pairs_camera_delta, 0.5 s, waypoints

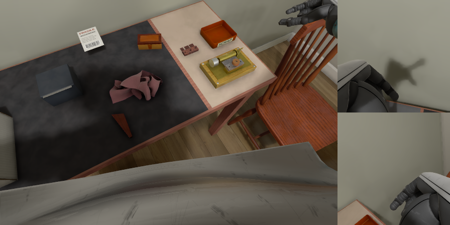R 348 -281 473, -66 -21 72, 59 -74 33, 24, tips 15 19 124, 15 74 125, 6 44 74. L -619 -172 211, 13 6 99, 93 33 -14, 17, tips 15 -24 124, 15 -69 126, 6 -44 74. Base. Head -9 66. Camera 538, 0 -41 -91

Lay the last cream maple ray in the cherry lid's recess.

R: position x=-1 y=+0 z=-1 rotation rx=+0.0 ry=+0.1 rz=+0.0 grip=-1 thumb thumb_x=+0 thumb_y=+0 thumb_z=+0 index index_x=+0 index_y=+0 index_z=+0 middle middle_x=+0 middle_y=+0 middle_z=-1 | L: position x=-1 y=+1 z=+0 rotation rx=+0.1 ry=+0.1 rz=+0.0 grip=+1 thumb thumb_x=+0 thumb_y=+0 thumb_z=+0 index index_x=+0 index_y=+0 index_z=+0 middle middle_x=+0 middle_y=+0 middle_z=+0 | base forward=+12 left=-23 turn_left=-1.2
